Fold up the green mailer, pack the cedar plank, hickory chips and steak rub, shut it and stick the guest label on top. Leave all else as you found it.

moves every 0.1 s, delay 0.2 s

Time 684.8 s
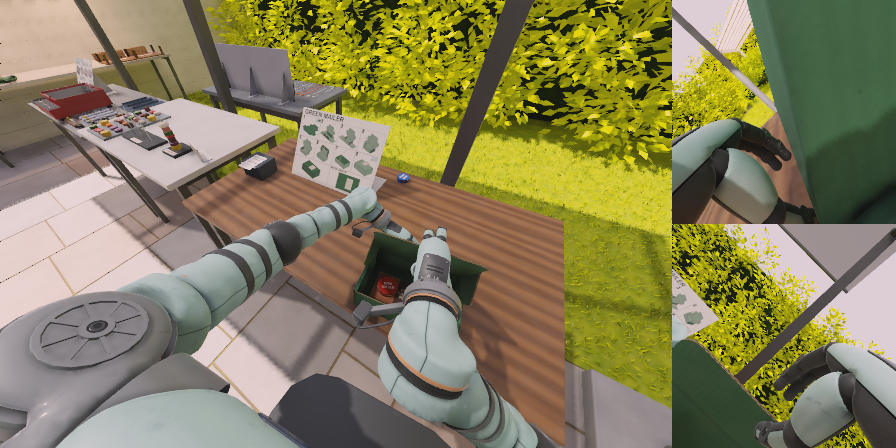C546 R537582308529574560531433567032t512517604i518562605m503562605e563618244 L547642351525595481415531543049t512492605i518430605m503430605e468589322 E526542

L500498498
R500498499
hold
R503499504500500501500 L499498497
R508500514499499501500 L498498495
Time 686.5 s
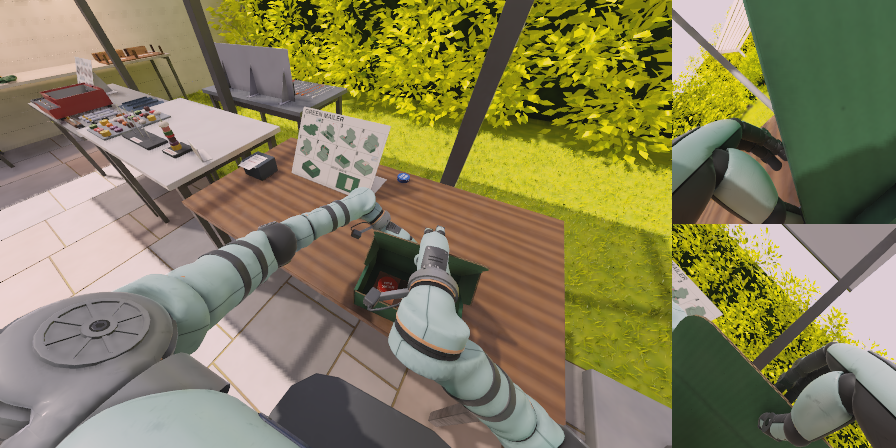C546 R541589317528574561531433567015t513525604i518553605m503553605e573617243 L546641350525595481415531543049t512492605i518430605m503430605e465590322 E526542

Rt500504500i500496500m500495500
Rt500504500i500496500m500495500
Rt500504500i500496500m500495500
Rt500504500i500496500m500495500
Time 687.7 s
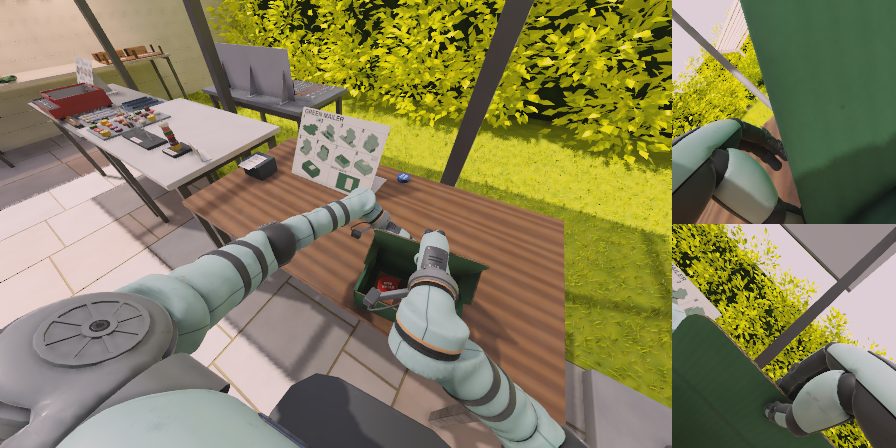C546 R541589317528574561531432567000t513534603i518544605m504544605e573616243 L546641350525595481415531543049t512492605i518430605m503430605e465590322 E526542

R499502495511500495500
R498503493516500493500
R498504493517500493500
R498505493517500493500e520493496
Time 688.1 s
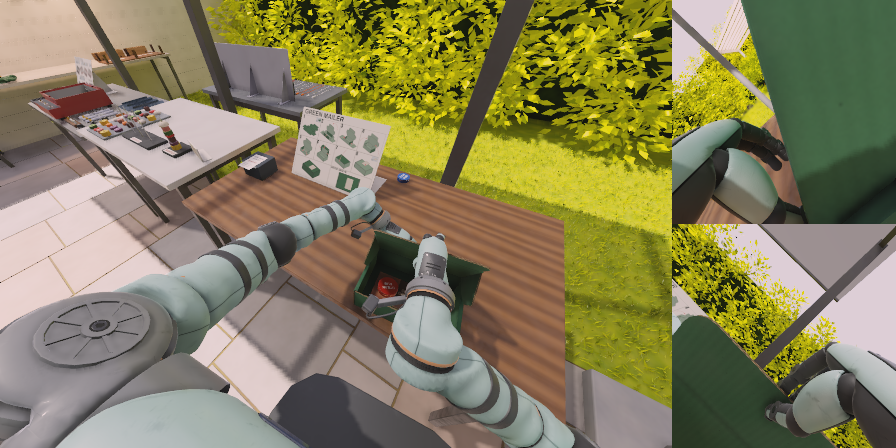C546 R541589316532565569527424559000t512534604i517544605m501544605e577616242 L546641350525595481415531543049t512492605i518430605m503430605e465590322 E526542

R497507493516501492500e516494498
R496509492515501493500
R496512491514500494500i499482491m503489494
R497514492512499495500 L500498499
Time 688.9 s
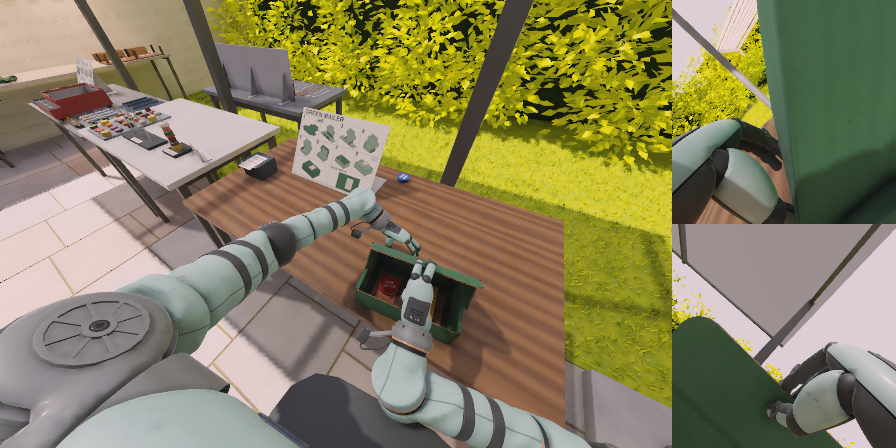C546 R538596310541526588511403523000t512535603i517545605m501545605e587615237 L546641350525595481415531543049t512492605i517430605m503430605e466590322 E526542

R503519504501501500500t504523488i499481491m504489495e499501498
R503517506 Li502499500
R503512508499500500500 Lt501500500i503499501
Ri498478489m500485492 Li504499501
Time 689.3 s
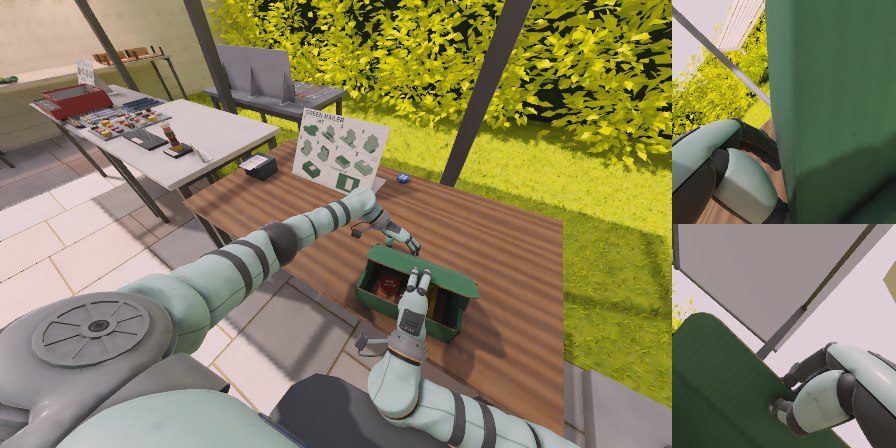C546 R538602309541520589509402518000t513540601i518548606m503548607e586616236 L546641351525595481415531542049t512492605i515430605m503430605e467590323 E526542

Lt502500500i505499501
Li505499500
hold
Rt504523487i499481491m502487493
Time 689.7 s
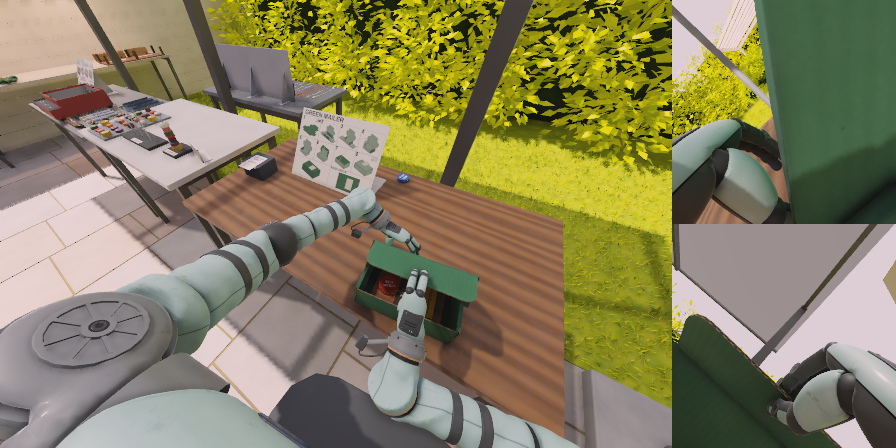C546 R538604310541520589509402518000t512538602i517547606m503548607e586616235 L546641351525595481415531542049t513492605i517429606m503430605e466590323 E526542

hold
Rt504521488i499483492m501488494 Li503499500
R501504502t501510496i500492497m499494498
R500508502t499500500i499500500m499500500 Li503499500
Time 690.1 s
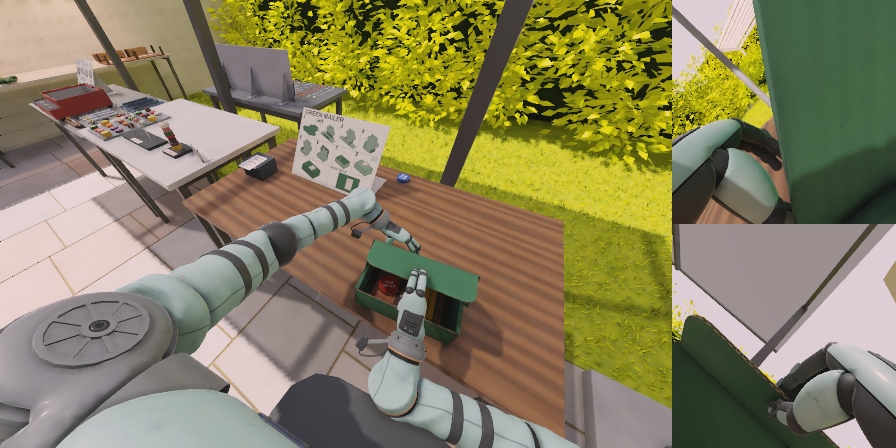C546 R538604310541520589509402518000t513537603i517547606m505548607e586616235 L546641351525595481415531542049t513492605i517430605m503430605e466590322 E526542

R500511502t499499500i499501500m499501500
R500512502t500501500i499499500m499499500
R500512501498500501500t500501499i500499499m499499499
R500513501t500499499i500501499m500500499
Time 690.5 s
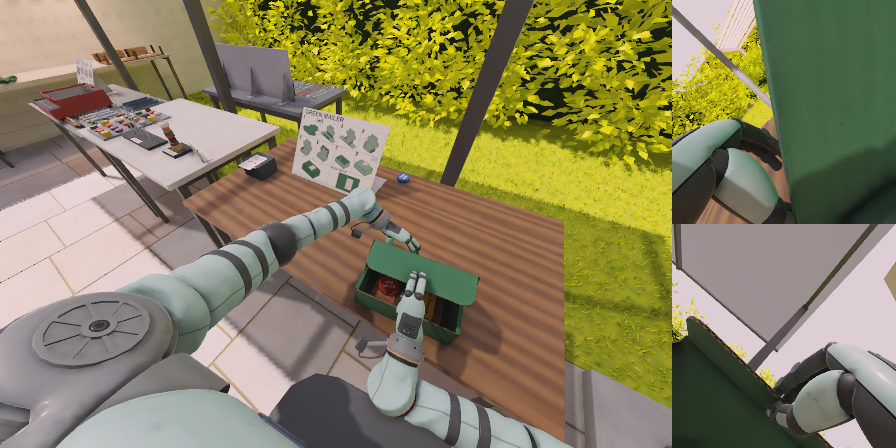C546 R538607310541521589509402519002t512535603i518550606m503551607e585617234 L546641351525595481415531542049t513492605i518429605m503430605e466590322 E526542

R500515501497500501500t500492500i500506499m500506498
R501515501t501494500i500503499m501500498
R501513501496500502500t501491500i500504499m501501497
R500511501494500503500t501489501i500509499m501504498 Li502500500
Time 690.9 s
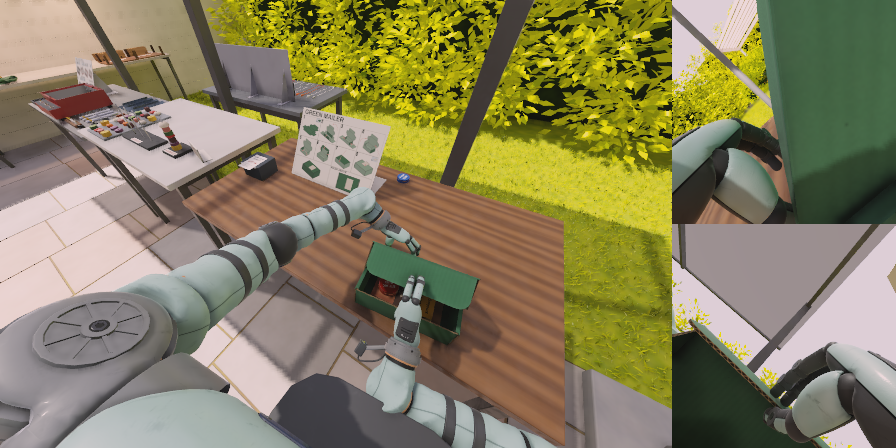C546 R538613310540522589509403521014t512529604i517555606m502558607e584618232 L546641351525595481415531542049t513492605i518429605m503430605e466590322 E526542

R500511501493500504500t500490501i500507500m501504498
R501510502493500504500t500495501i500503501e500500500
R501507502494500502500
R501503501i500498500m501497499 Li501500500
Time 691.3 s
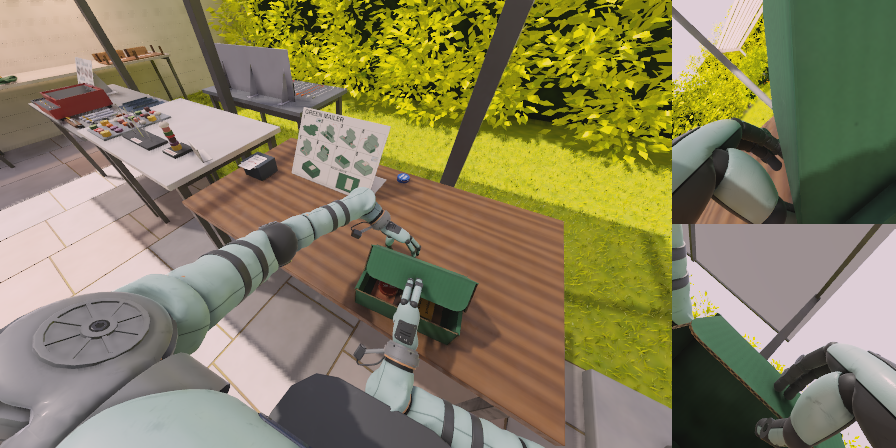C546 R538618310539530587513405527032t512518604i518562605m503565604e583619230 L546641350525595481415531542049t513492604i519429605m503430605e466590322 E526542

Rm500497500
Ri500496499m500497500
Rt500498500i500498500m500499501
R498491497497501502500t500497500m500500501
R495479491495501503500t500498500i501500500 Li501500500
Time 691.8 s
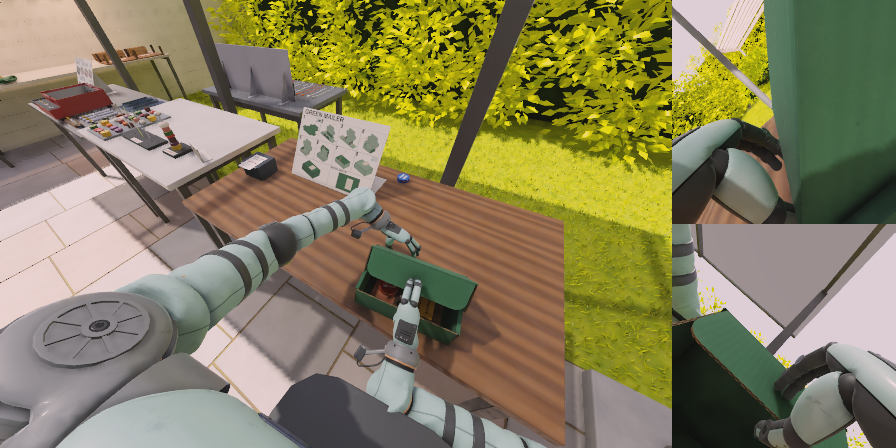C546 R538620310539533586513406531032t512518605i517563605m504563604e584619230 L546641350525595481415531543049t513492605i518429605m503430605e466590322 E526542

R495471489493500503500t500496500i500504500m500504501
R496468492490500504500t501500500i500501500m500501501e499499504 Li500500499
R498466495488500505500t500495500i500507500m500506501e495499508
R499465498487500506500t500494500i500507500m500506500e490501509
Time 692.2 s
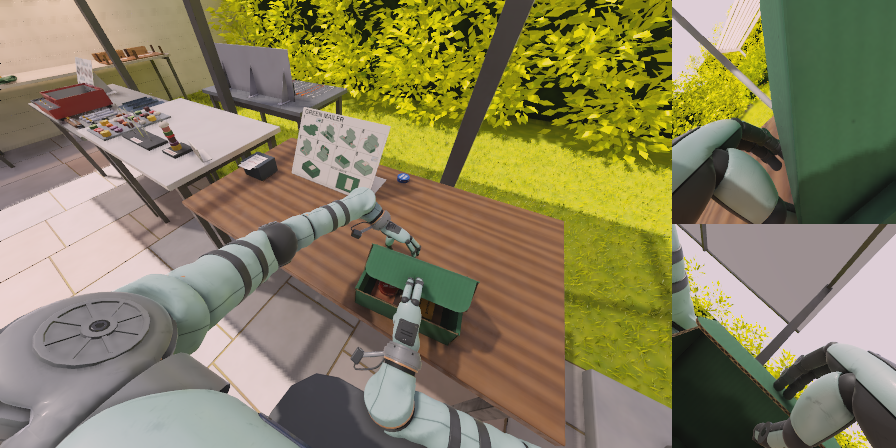C546 R536613307538540583516408537035t512515605i518563605m504564605e583619229 L546641350525595481415531543049t513492605i519429605m503430605e466590322 E526542

R500465501486499507500e485502510 Li500499500
R502466503485498507500t500500499i500499500m500499500e481502512 Li500499501
R505469508485498506500t500496500i500503500m500503500
R507473515485499506500t500499500i500501500m500501500
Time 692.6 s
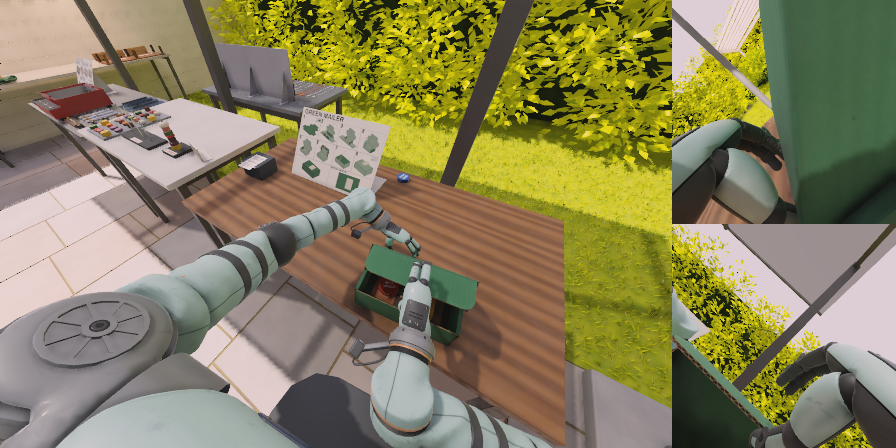C546 R535599306532559574524420554047t512510605i518570606m504570605e579620233 L546641350525595481415531543049t513492604i518430604m503430605e466590322 E526542

R508480517487499505500t500493500i500507500m500507500 Li499500500
R508488516490499504500t500492500i500508500m500508500
R508495515492500504500
R508500513493501503500e495495509
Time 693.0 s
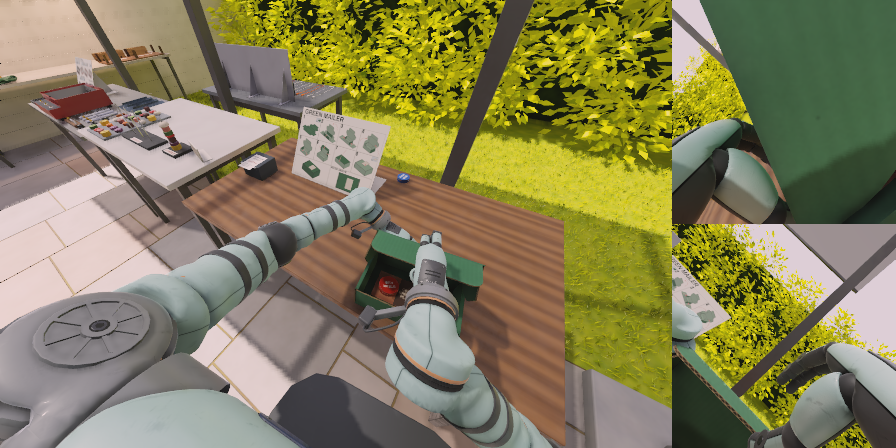C546 R538588311524577559529436572052t512507605i518572606m504572605e567620240 L546641350525595481415531543050t513492604i518429605m503430605e466590322 E526542

R505502508e500496506
R502500502499500501500e502499502
hold
hold
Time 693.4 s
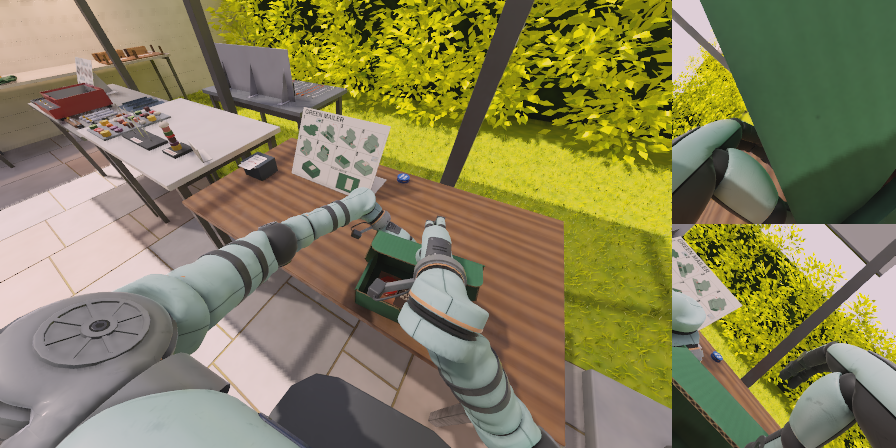C546 R541588317521584550532446578066t512500605i518579606m504579605e564618244 L546641350525595481415531543049t513492604i517429605m503430605e466590322 E526542

R500495500
R502492502
R503493504
R503495505
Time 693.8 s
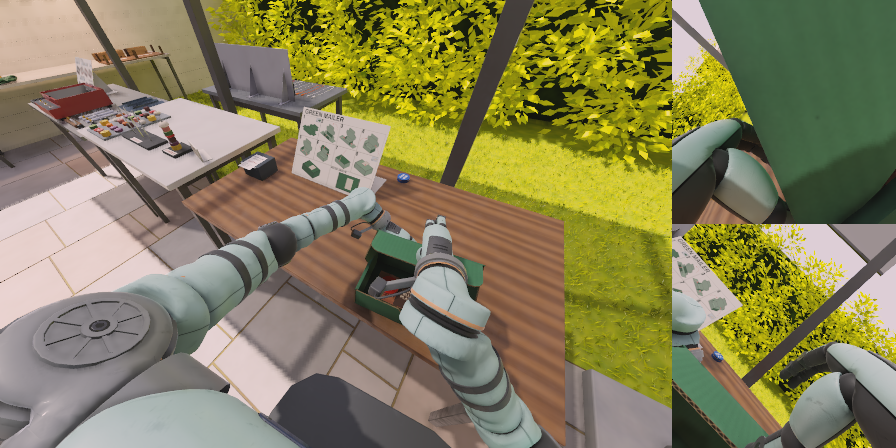C546 R541588317520584550532446578066t512500605i518579606m504579605e563618244 L546641350525595481415531543049t513492604i517429605m503430605e466590322 E526542

R503497503
hold
hold
hold
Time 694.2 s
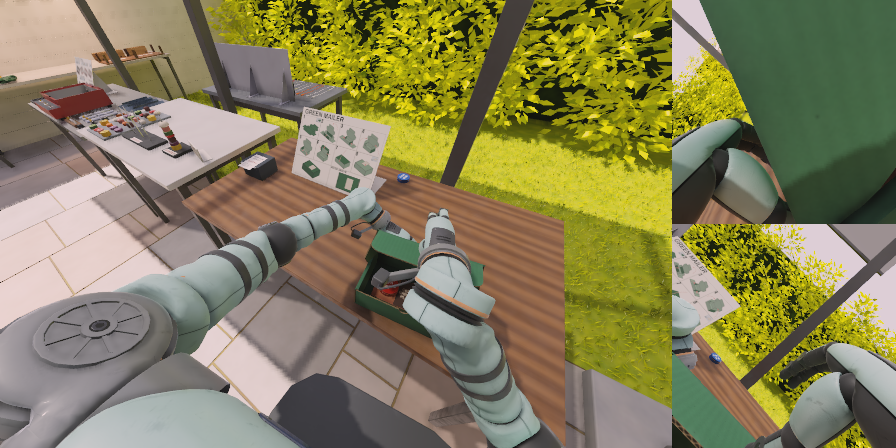C546 R542586319520584550532446578066t512500605i518579606m504579605e563616246 L546641350525595481415531543050t513492604i517429605m503430605e466590322 E526542

R500506499 L502498499
R499514498 L504499500500501500500
R497516493 L503499499500502500500
R495516489
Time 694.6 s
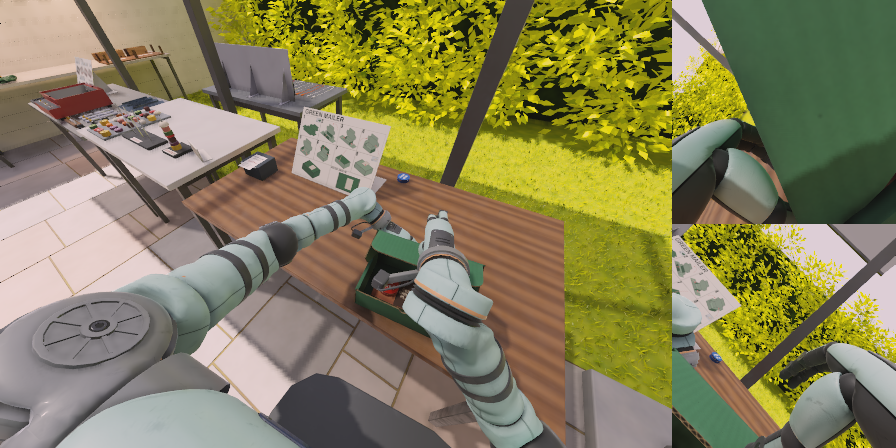C546 R542588319521584550532446578066t512500605i518579606m504579605e564617245 L546641350525595481415531543050t513492604i517429605m503430605e466590322 E526542

R495517488e508506488 L500498498
R495518490t501499500e510505488
R496518492e508504488
R498518493e508503488
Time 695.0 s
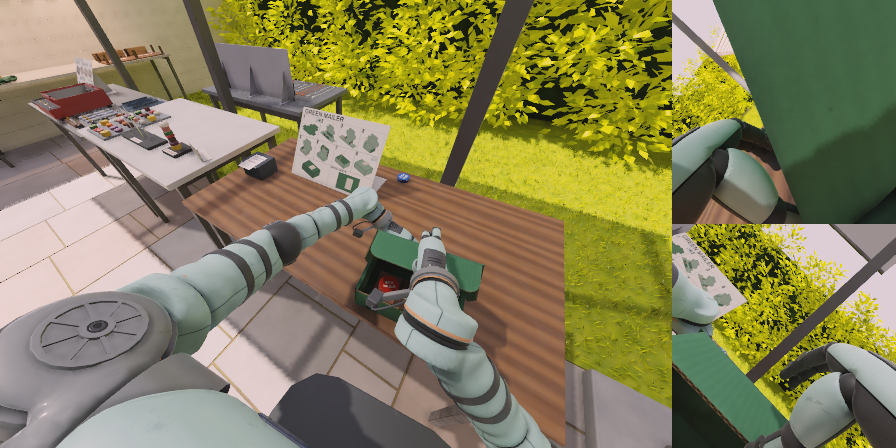C546 R540596315521584550532446577065t512501605i518579606m504579605e567620240 L547641350525595480416531544050t513492604i517429605m503430605e468589322 E526542

R498519495500500500500e509503489
R499520497e509502490
R500521499i500499500e509501491
R501523502498500500500m500496501e509500493
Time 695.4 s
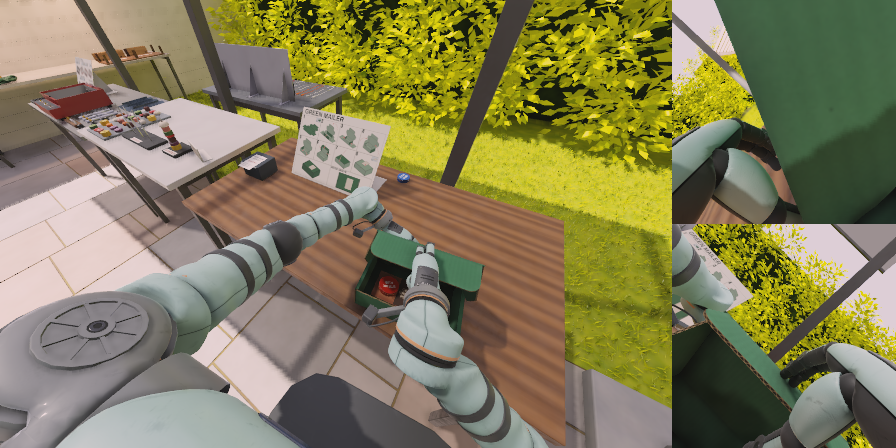C546 R539604313521584551532445577067t513500605i518580605m504581605e570622235 L547641350525595481416531544050t513492604i517429605m503430605e469589322 E526542

R503525505497500501500e509500495
R504525507496500502500m500491502e508500496
R505522508496500502500m499495501e506499498 Li501501500
R504518507496500502500e504498499
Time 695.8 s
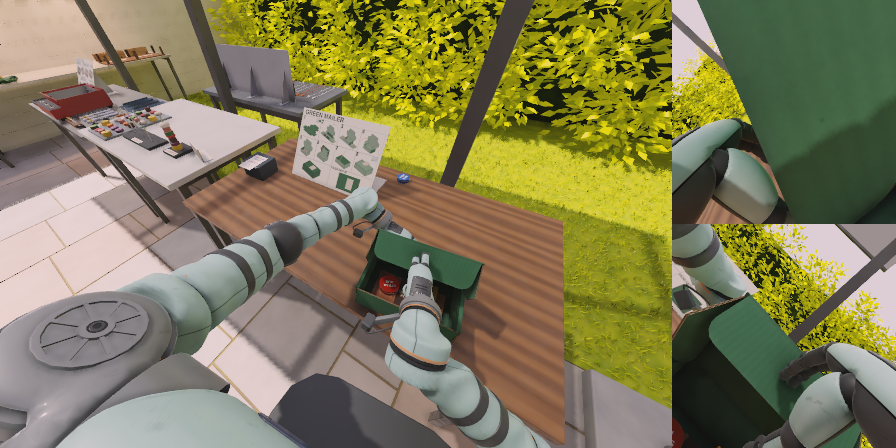C546 R540614314521584550532446578066t513500605i518579605m504579605e575622232 L547641351525595481416531544050t513492604i517429605m503430605e469589322 E526542

R502510503m500501500e502499500
R501502500m500503500
hold
Rm500503499
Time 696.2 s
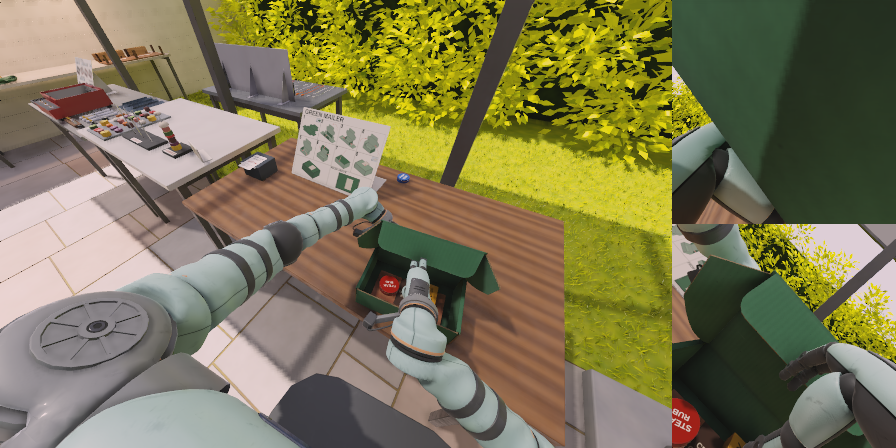C546 R541620316520586547533449580064t513500605i518578605m503576606e576622230 L547641350525595480416531544049t513492604i517429605m503430605e469589322 E526542

Li501500500
hold
hold
R496498491t500503500i500497500m500496500 L496496503t500496500i501504500m500504500
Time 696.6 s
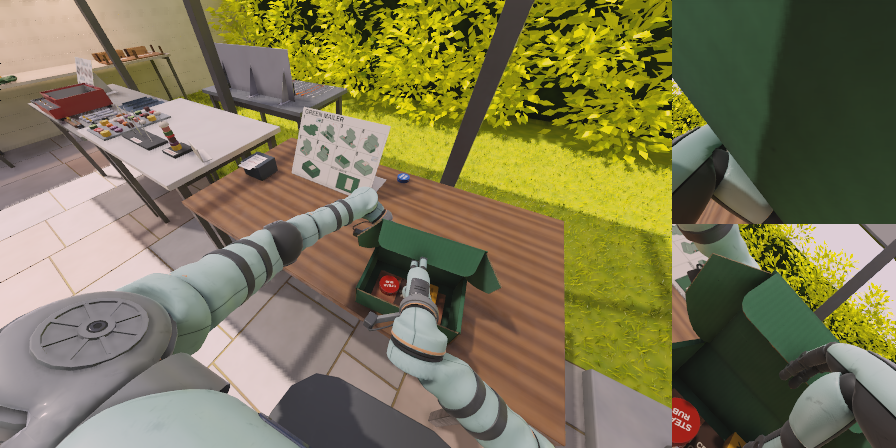C546 R541620316520586547533449580066t513500605i518578605m503579605e576622230 L547641350525595480416531544049t513492604i517429605m503430605e469589322 E526542

R491497484t500504500i500496500m500495501 L493494508t500495500i501505500m500505500
R490497481i500496500m500494501 L491492510500499500500i500505500m500505500
R493497480499499501500t499506500i500494500m500493500e497504490 L490490510499498501500t499493500i500507500m500507500
R502497480499497504500t499510500i500489500m500489500e509502486 L487488511497496503500t499489500i500511500m500511500
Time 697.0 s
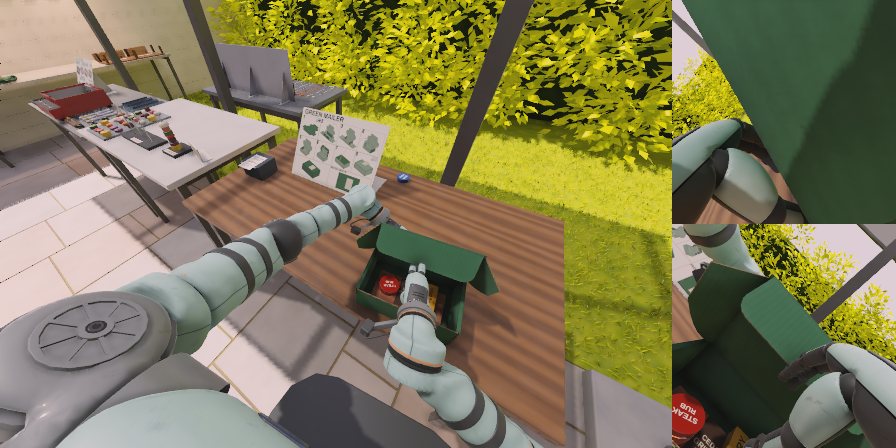C546 R538620312520586547533449580060t513503605i518575605m503575605e575623228 L545640353525595480416531544042t513488605i518433605m503433605e469588322 E526542

R513496480498495507500t500511500i500489500m500488500e521499481 L484484512495494504500t500489500i500512500m500511500
R527495479498492510500t500510500i500488500m500488500e539491474 L480480512493491505500t500498500i500502500m500501500
R539494479498490513500t500510500i500494500m500495500e557480466 L478477511491489507500t501490497i499507498m500503499
R546493479497488516500t500509500i500494500m500494500e570465460 L477476510489488507500t500497500i500505500m500505500
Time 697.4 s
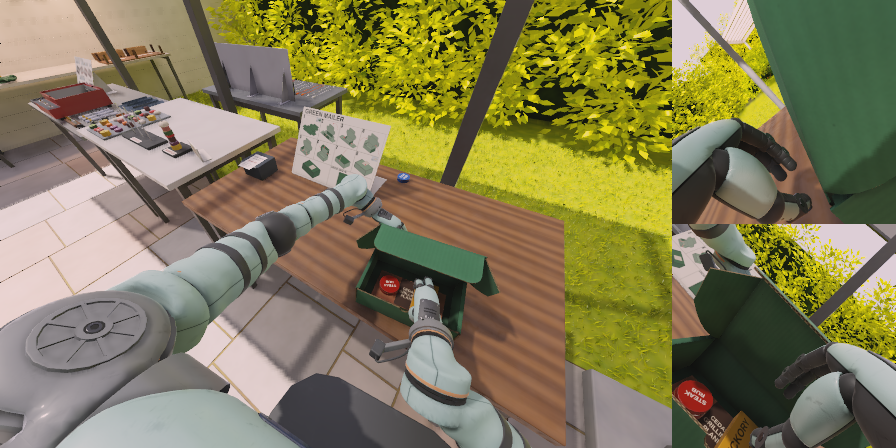C546 R541618303510588546532454583038t513513605i518564606m503563606e578624221 L539635358522595477411530536021t513478605i518445605m503444605e466585325 E526542

R549492480496486517500t500502499i500496499m500498499e575446455 L477476509488488506500t500497500i500504500m500505500
R551492484494484519500t501511497i500489498m500493498 L478478506487487506500t500499501i500502501m500504500
R550492488492483520500t500504500i500495500m500496500 L480480503486487505500t500497500i500504500m500505500
R540491493494486517500i500497501m500496501 L484485501489489503500t500496500i500505500
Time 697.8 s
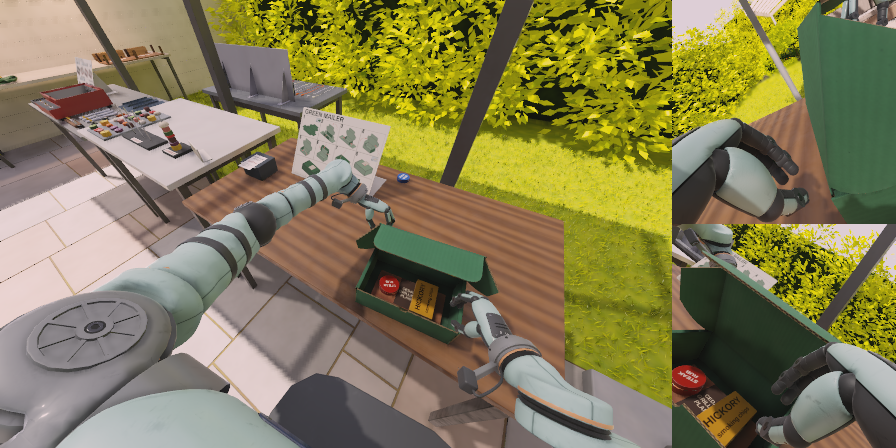C546 R560616295480589540524465591023t513521604i518556605m503557605e606609204 L529625363518592465404524514013t513474604i518449605m503448605e455582328 E526542

R530492498495490512500t499500501i500498501m500497501 L488488500492492502500t500496500i500505500m500505500
R523495499495491510500t500503500i500495500m500495500e519442503 L490490499492493502500t500496500i500505500m500505500
R521496498495490511500t500505500i500494500m500495500e514442511 L491491499493494502500t500496500i500505500m500505500
R525496500495493510500t500505500i500494500m500495500e508456511 L490491499493494501500t500496500m500504500
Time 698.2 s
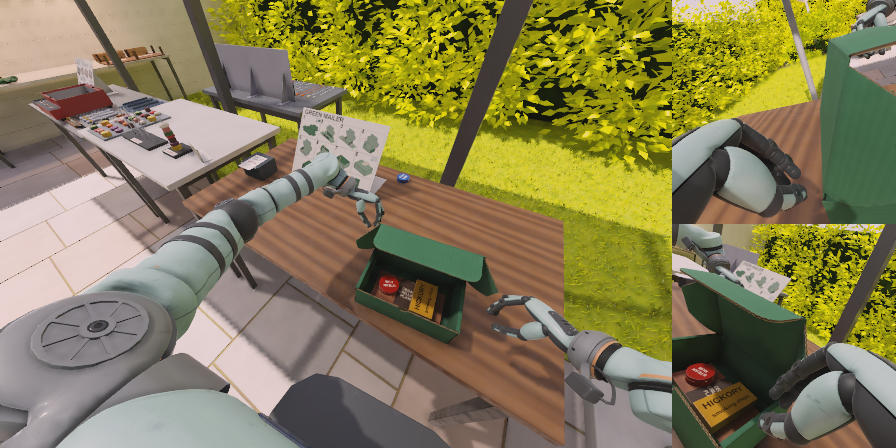C546 R575613292453585524512479597013t513525605i518551606m503551605e626577193 L523619364519587454402520496004t513470604i518454605m503453605e446580330 E526542

R525495503496495509500t500504500i500494500m500495500e503480508 L490490499493493501500t499496500
R518495503497494509500t500505500m500495500 L490490498493493502500t499496500
R515494503497492509500t500505500m500496500 L491490498493493502500t500495498i499505498m500502499
R512494506497492509500t500505500 L490490497492493501500t502484493i499512495m501506497
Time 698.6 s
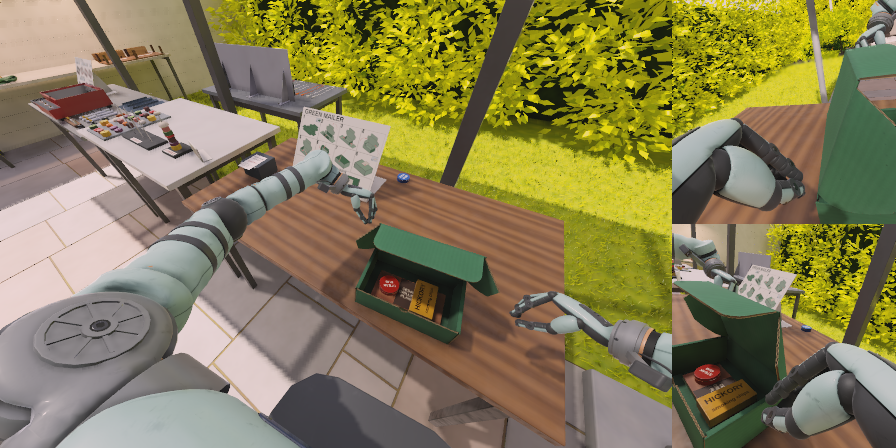C546 R585612292439578514504486599001t513531604i518544606m503545606e630558196 L519615363522582447403516484000t513467605i518457606m503458605e440579329 E526542

R507495516497493508500t500504499i499496499m500498499 L488489494490491501500t503478490i498516493m501508496
R501495525497494506500t501515494i499489495m500494497 L487489489489490501500t502487495i498510496m500504498
R497495529496495505500t502520490i498485493m501493496 L488492485489490500500t501497499i498503499m499500500
R496495529496496505500t502513495i499491496m501496498 L490494483490491499500t501501500i500501500m500499501
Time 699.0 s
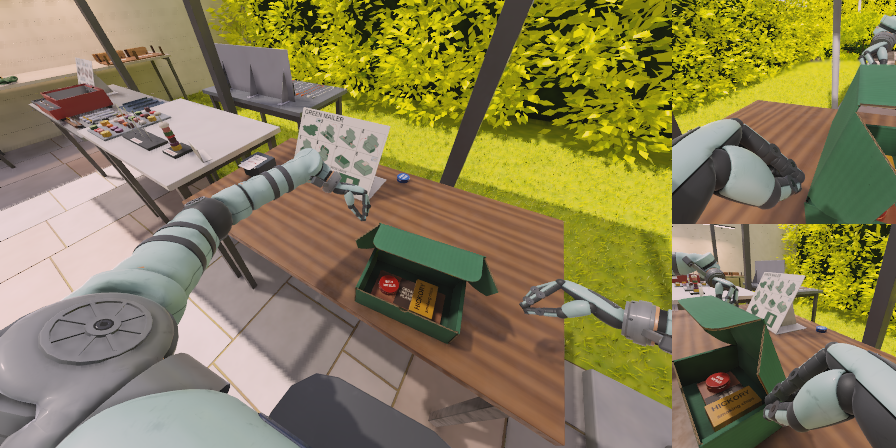C546 R590610297429570503495491599000t513534605i518542606m503542605e629566200 L514611361527575439405510470000t512462603i519460605m504460604e433578329 E526542

R496495529497496505500t501502499i498498499m501500500 L491494481491492499500t501499499m500499500
R497496524498496504500t501500500i499499500m499501501 L493495483492493500500
R498497512m499500500 L496497491
Rt500501499
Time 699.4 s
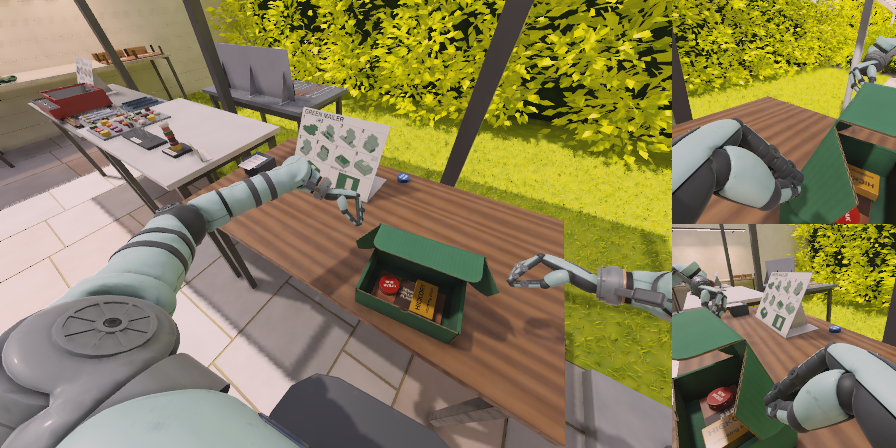C546 R589608310424564494488495599000t512536604i518542605m504541605e628572215 L511608354536566434410505456000t512465604i518459605m503459605e421578324 E526542

L500498498500500499500i500501499m500501500
Rt500502499
Lt501498499
hold
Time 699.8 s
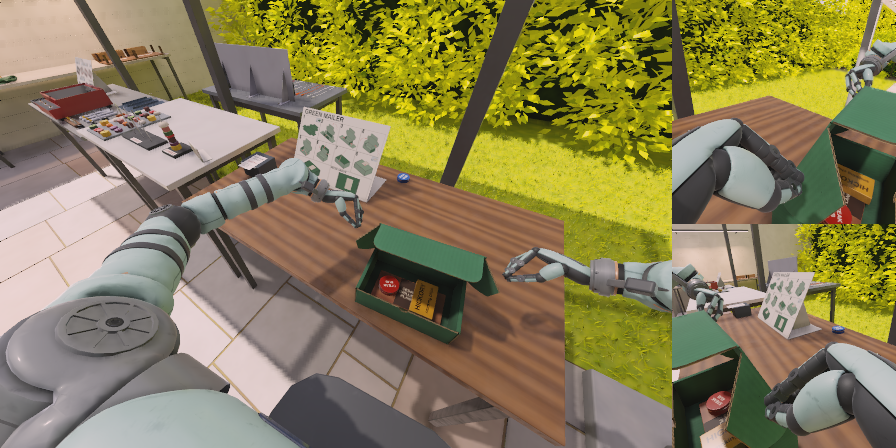C546 R588608311423564493487496599000t512535604i518542605m503541605e627573219 L510608352538564433411504454000t511465603i519459605m503459605e418578323 E526542

L499499500i500499500
Lt500498499
L500499500
hold
hold
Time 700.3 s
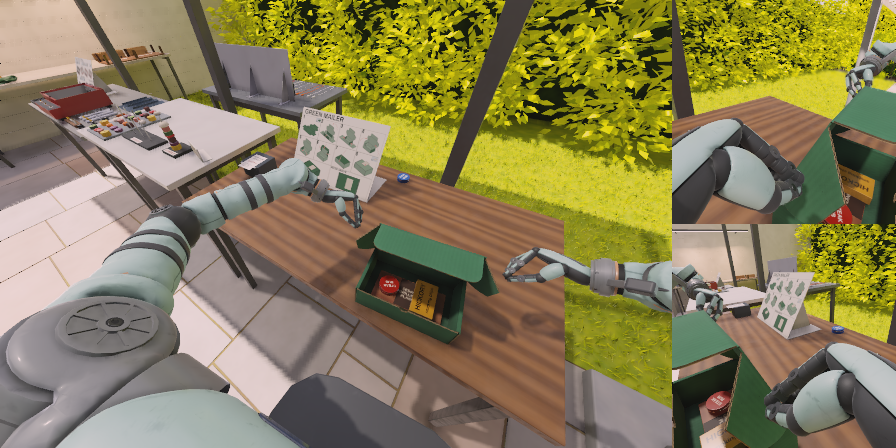C546 R588608311423564493487496599000t512535604i518542605m503541605e627573219 L510608353538564433411505454000t511466603i518460605m503460605e418578323 E526542

R494501497 L501501493
R489503495501500499500 L503503488501500500500
R487503494502500499500 L504503486502500499500e496501498
R487502495 L504502486501499499500
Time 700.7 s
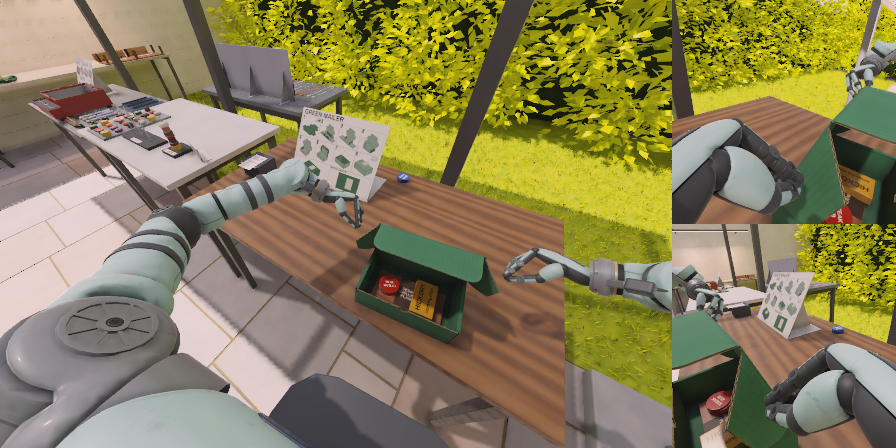C546 R587608311423564493487496599000t512535604i518542605m503541605e627573219 L511609352538564433411505454000t511466603i518460605m503460605e418579323 E526542

R487500498500505501500 L505501488499495500500
R488498501498510502500 L507499491497491501500
R488497503496513502500 L508497493497487501500
R488497504496516502500 L510496493497484501500
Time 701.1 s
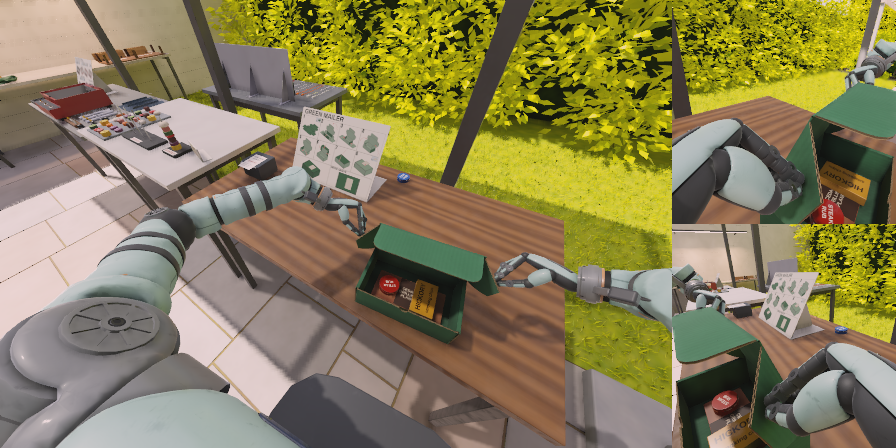C546 R582610310423564496490494599000t512535604i518542605m503541605e627574217 L513610347540564435413505451000t511466603i518460605m503460605e416579322 E526542

R486497503498517501500 L511497491497483501500t500498499i501498501
R486497502500516500500 L510498490498484500500
R491497500500510501500 L506498492500490500500
R496498499t502512495i499492496m501496498 L502498496500496500500t502489496i499506497m501504498
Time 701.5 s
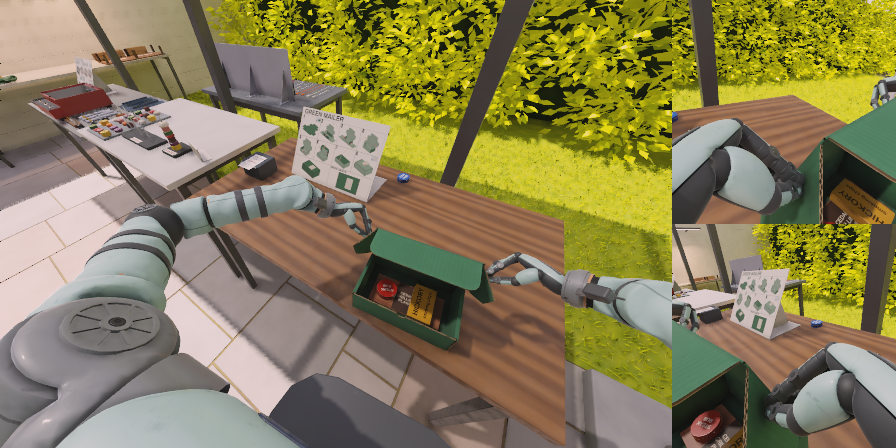C546 R577609312423562511513499599000t512534604i518541605m503541605e629567215 L518609344553562442426501433000t511466603i518461605m503460605e412575321 E526542

Rt504522489i498485492m501493496 Lt504479490i498514493m501507496
Rt505526486i497483490m501491495 Lt504475487i497516491m501509495
Rt505524487i497484491 Li498516491
Ri498485492
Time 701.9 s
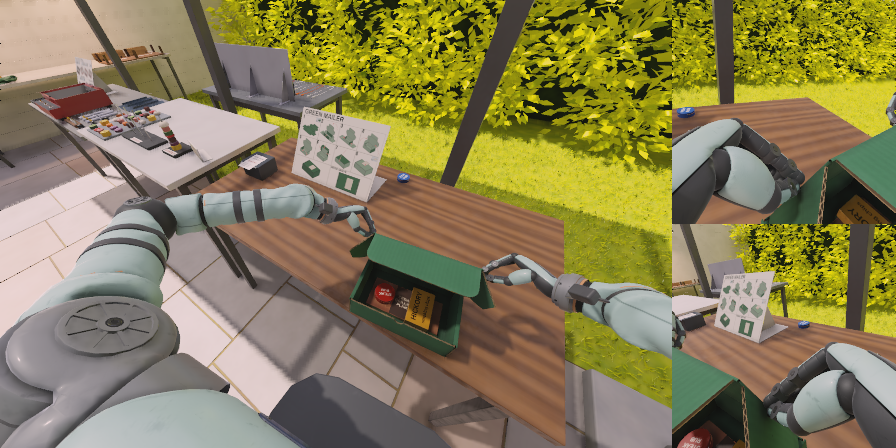C546 R575609313423561517522500598000t511537602i518539604m504540605e630562217 L520609343558562447433501426000t511462602i518461604m503460605e411572322 E526542

R498498499
Rt504519490i499488494m501493496
R499499500t503511495i500493497m501495498 Lt504484492i500509495m500507496
Rt502503498i501499499m500498499 Lt503492497i501504499m500504498
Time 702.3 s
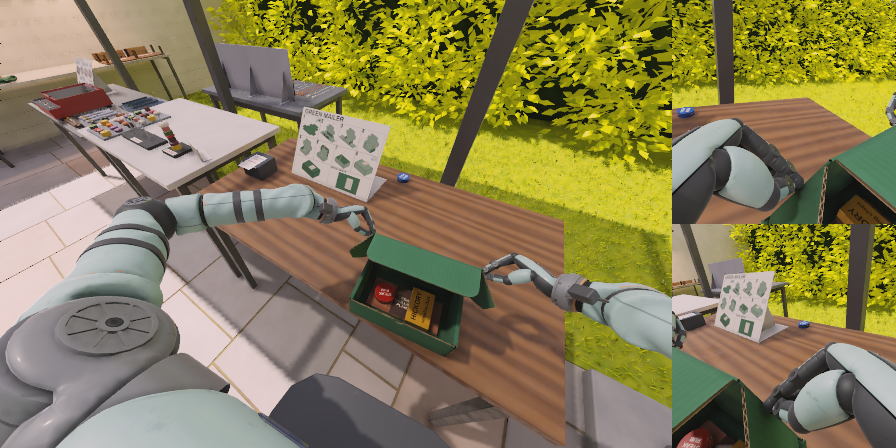C546 R575609313423562517522500598000t511540602i518537604m503541605e629561217 L520609343558562447433501426000t510461602i517463603m504459605e411572322 E526542

Rt501497500i500503501m500501500 Lt502500500i502498501m500501500
Lt502503500i503498501m501500500
Rt500498500i500503501 Li501498501
Rm500499500 Lt500501500
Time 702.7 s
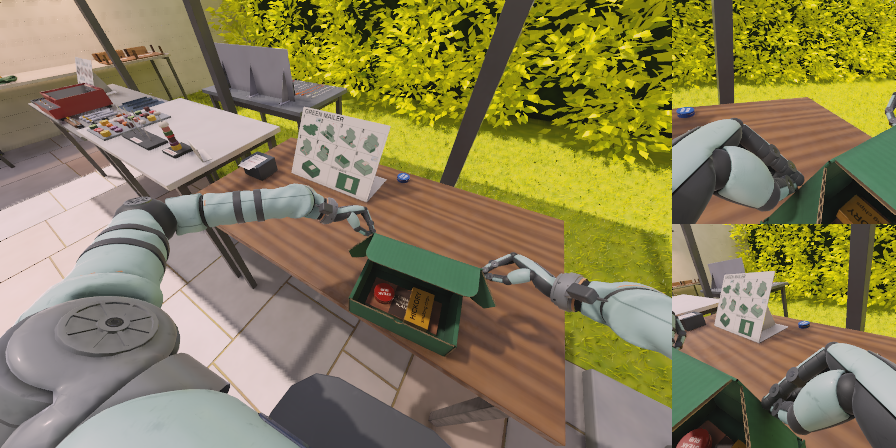C546 R575609313423562517522500598000t511539602i520538604m503541605e629562217 L520609343558562447433501426000t511461602i519461605m503459605e410572322 E526542

R505497498t500498501i501502501m499500500 L496497503t500501500m499499500
R515494497t500494501i501505501m499503500 L489494510t500505501i500495501m499496500
R518491494502496496500t500490502i501509502m499509501 L485493512504504500500t500509501i501492501m499492501
R513491491505490490500t499484501i500515500m499514501 L484492507510510502500t500515501i500485501m500488500
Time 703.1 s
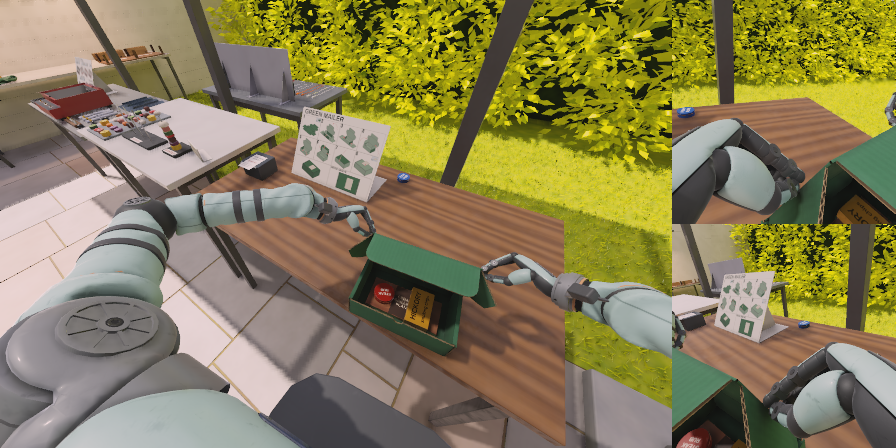C546 R576609313423562517522500598000t511537602i520541605m503542605e630562216 L519609343558562447433501426000t511463602i520459605m503458606e410572321 E526542

R508492488507484485500t500485501i500517500m500514500 L485493501516515504500t500515501i500484501m501488500
R504493487508480481500i499513499m501510499 L486493496520519505500i500488500m501489500
R501494486509478479500t501495500e501494499 L486493493522521505500t501505501i499494499
R500493486509478478500i499502500m501502500 L486493492523522505500
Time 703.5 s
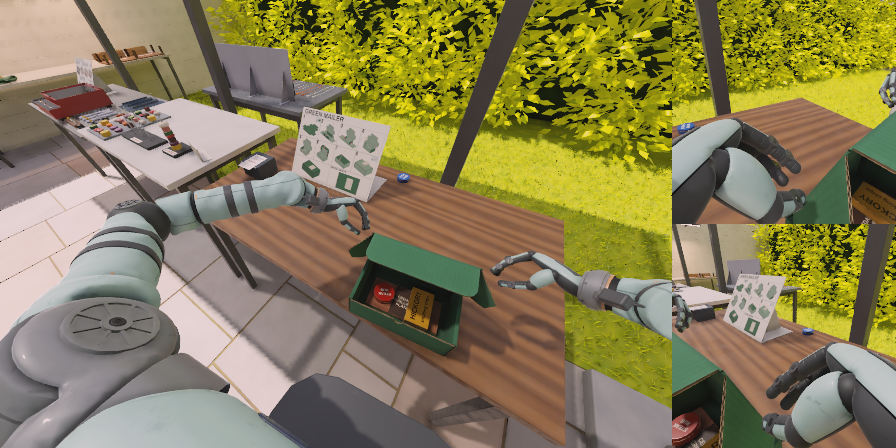C546 R582606309430571511507492599018t510523603i520554607m502555606e630564212 L512606347549571449423508436018t511477603i520446606m503447606e408572320 E526542

R500493485509478478500 L486493491523523505500i498499500
R500494484509478478500t501500501 L486494491522523506500i499500500
R500494484509478479500i499500499 L486494491522522506500t501499500m500500499
R500494485508477479500t501501501 L486494491523522506500i499501499
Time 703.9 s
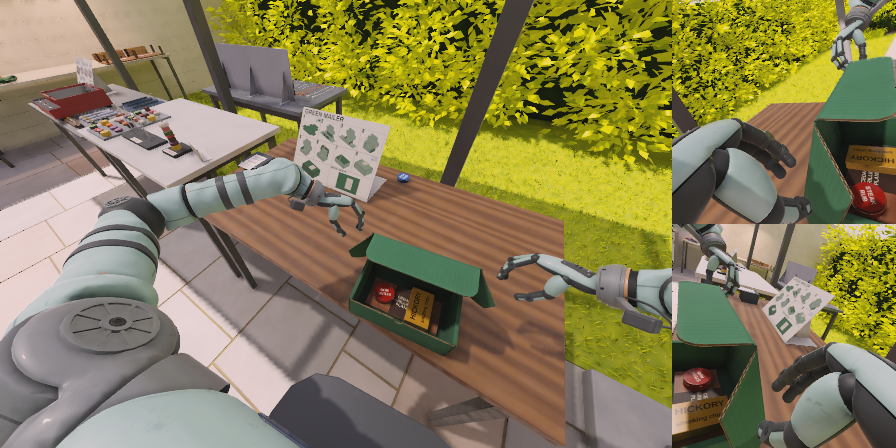C546 R583604303455589503470482594029t511518603i519560606m503560605e630560211 L505605344529589464406518470029t511482604i519440606m503440606e407569320 E526542

R500494484508477478500 L486494490523522505500
R500494484509478478500 L485495490523522505500
R499495484510478479500t501497500i500503500m500503500 L485496490522522505500t500503500i500497500m500497500
R499496485510478481500 L487496491522522504500e494490497
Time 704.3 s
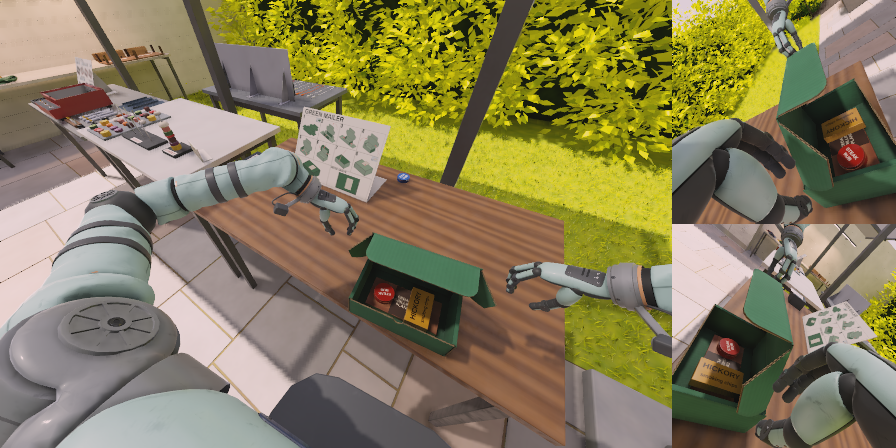C546 R585603297485599505435487575028t512519605i518560605m503560605e630557209 L499603342513599491401514509028t512481604i518441605m503440605e404565319 E526542

R498499488513478485500 L491498491521522499500
R495502492518478490500t500499500 L497501491518523492500
R493504495520477495500 L500504491516523487500
R492505497521477497500 L502505492516523484500
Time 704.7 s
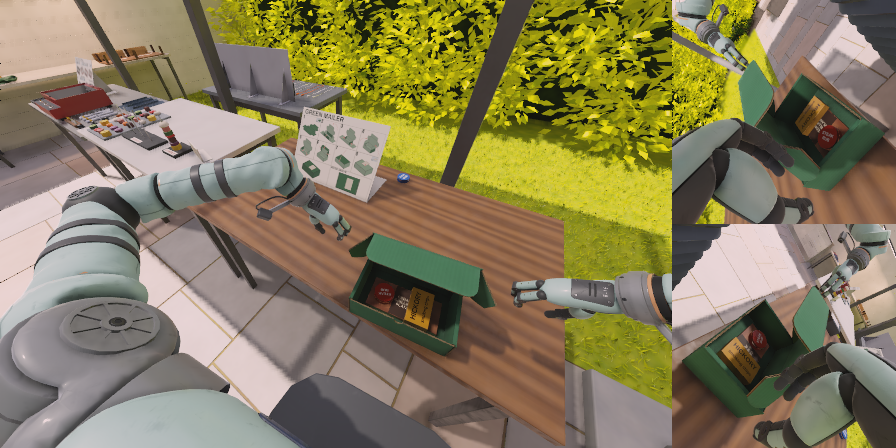C546 R585602291510597522412498547033t513516605i518563605m503563605e631555206 L494602339512597521410502544033t512484604i518438605m503437605e401562317 E526542

R492506498522477497500 L503506492515524483500
R492506498523476497500 L503506492515524484500
R493506498523476497500 L503506493516523484500
R493506499523477497500 L503506494516523484500
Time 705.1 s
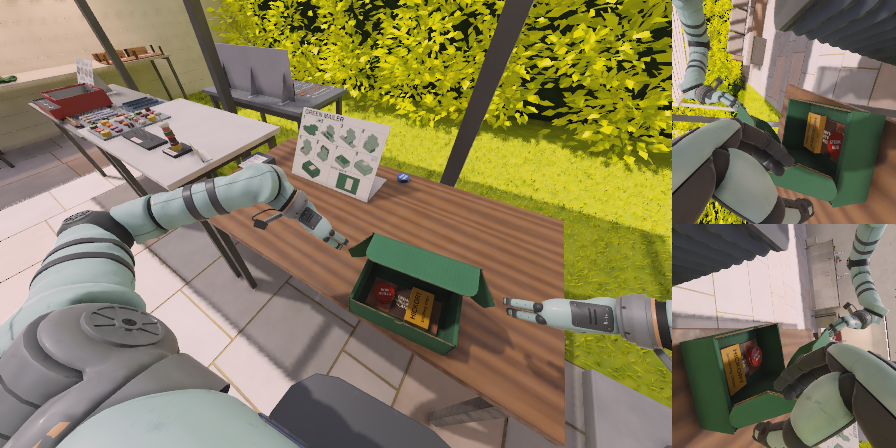C546 R582604291503584553401495513034t513516605i518563605m503563605e630561200 L495604336542584533432506573034t512484604i518438605m503437605e397571311 E526542

R493507502519480497500 L506507495514520486500
R494509507514485497500 L510510499510514490500
R494512513508492498500 L514512503506508494500
R494514517503497499500 L517513505
